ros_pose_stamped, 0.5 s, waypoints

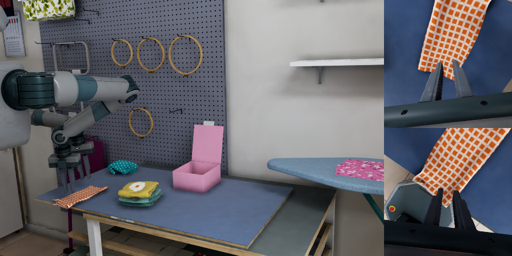R 368 4 80, 11 5 -99, 47 -88 0, 21. L 513 50 89, 7 -8 -99, -46 88 -10, 21. Base. Camera -739 -1284 657, 85 49 -20, 49 -87 -4
right_pose: {position: {x: 0.3685, y: 0.0039, z: 0.0800}, orientation: {x: -0.969, y: -0.241, z: -0.058, w: 0.014}}
right_gripper: {position: 0.0210}
left_pose: {position: {x: 0.5127, y: 0.0496, z: 0.0893}, orientation: {x: -0.238, y: 0.970, z: -0.045, w: 0.024}}
left_gripper: {position: 0.0207}
base: {forward: 0.0000, left: 0.0000, turn_left: 0.000}

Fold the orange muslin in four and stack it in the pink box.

right_pose: {position: {x: 0.3603, y: -0.0193, z: 0.0769}, orientation: {x: -0.864, y: -0.488, z: -0.120, w: -0.020}}
right_gripper: {position: 0.0290}
left_pose: {position: {x: 0.4507, y: 0.0706, z: 0.0897}, orientation: {x: -0.484, y: 0.869, z: -0.096, w: 0.041}}
left_gripper: {position: 0.0287}
